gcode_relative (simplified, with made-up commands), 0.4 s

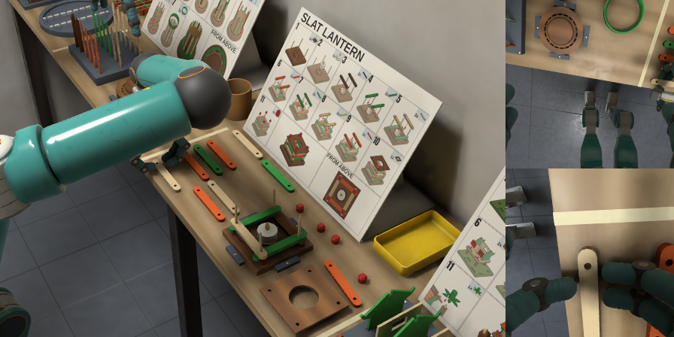R 460 -69 8, 0 0 -100, 99 -12 0, 19, tips 0 -19 130, 12 17 131, -12 17 131. L 509 129 263, 0 0 -100, 0 -100 0, 126, tips 0 75 145, 12 -74 147, -12 -74 147. Base. Camera -110 -1078 953, 49 60 -64, 77 -63 0

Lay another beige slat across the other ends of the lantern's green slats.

T1 G91 G1 X-0.5 Y0.1 Z-3.9 A0.0 B0.0 C0.0 S13.3
T1 M100 (thumb) 0.0 6.0 0.0
T1 M100 (index) 0.0 -5.4 0.1
T1 M100 (middle) 0.0 -5.5 0.1
